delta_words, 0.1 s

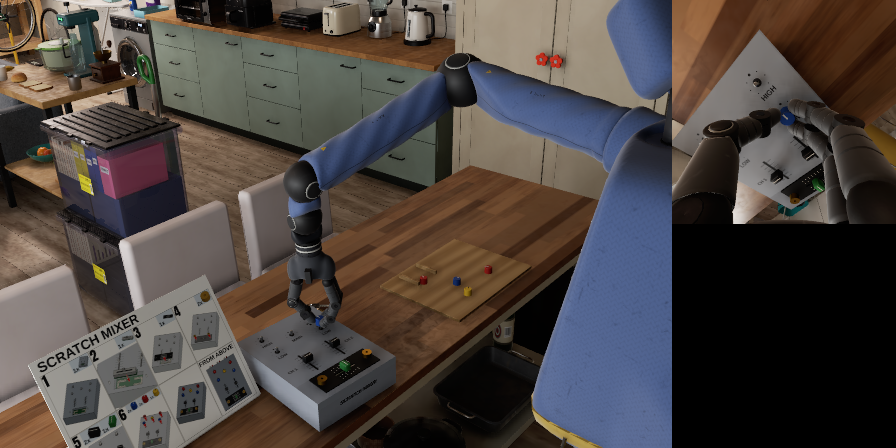R -89 973 1455, 5 100 0, 99 -5 -12, 7, tips 0 -15 176, 15 14 177, -15 16 177. Base. Camera 1087, -2 45 89, 100 5 0

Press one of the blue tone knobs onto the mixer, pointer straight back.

R right 0 close 7t500511496i500493497m500491496 B500500500
